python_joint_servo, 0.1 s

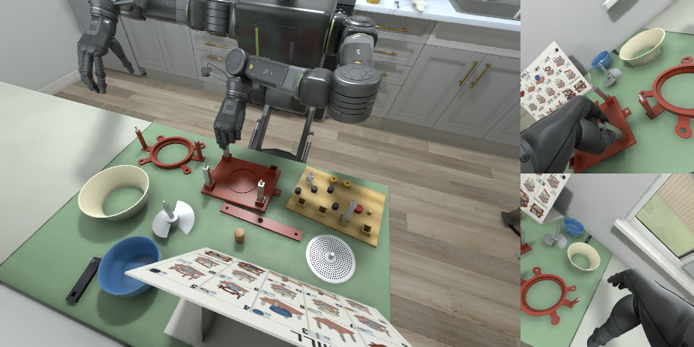R joints 117 88 -82 125 83 -82 37, 412 -374 231, 0 0 -100, 100 -1 0, 96, tips 15 -12 123, 21 106 124, 4 106 125, -13 107 122, -28 104 102. L joints 99 7 -96 118 51 -100 113, 403 -62 83, 5 -1 -100, -100 -3 -5, 1, tips 16 -37 124, 16 -59 125, 7 -45 63, -10 -43 56, -22 -42 51. Torso joints 190. Base. Camera 866 191 562, -62 -19 -76, -32 95 3
right.servo_j([2.047, 1.544, -1.434, 2.184, 1.451, -1.430, 0.650])
right.gripper.move(0.096)
right.move_thumb(0.015, -0.012, 0.123)
right.move_index(0.021, 0.106, 0.124)
right.move_middle(0.004, 0.106, 0.125)
right.move_ring(-0.013, 0.107, 0.122)
right.move_little(-0.028, 0.104, 0.102)
left.servo_j([1.735, 0.115, -1.679, 2.064, 0.889, -1.738, 1.965])
left.gripper.move(0.001)
left.move_thumb(0.016, -0.037, 0.124)
left.move_index(0.016, -0.059, 0.125)
left.move_middle(0.007, -0.045, 0.063)
left.move_ring(-0.010, -0.043, 0.056)
left.move_little(-0.022, -0.042, 0.051)
torso.move(0.190)
base.move(0.000, 0.000, 0.000)

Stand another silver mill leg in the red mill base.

right.servo_j([2.046, 1.544, -1.435, 2.183, 1.450, -1.429, 0.649])
left.servo_j([1.727, 0.111, -1.704, 2.059, 0.880, -1.723, 1.974])
left.gripper.move(0.000)
left.move_thumb(0.021, -0.071, 0.106)
left.move_index(0.023, -0.024, 0.105)
left.move_ring(-0.010, -0.043, 0.055)
left.move_little(-0.021, -0.042, 0.051)
